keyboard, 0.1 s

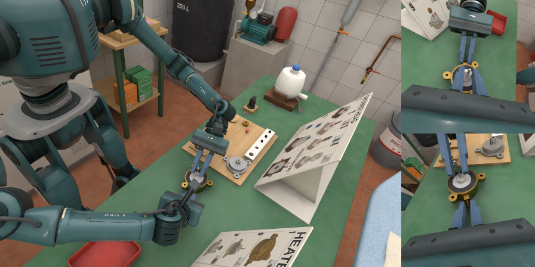R 43 634 398, 27 60 75, 94 0 -34, 11. L 62 589 460, -33 61 -72, -91 0 42, 18. Base. Camera 652, 8 68 73, 99 -12 0

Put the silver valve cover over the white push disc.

R> x11 L> r8
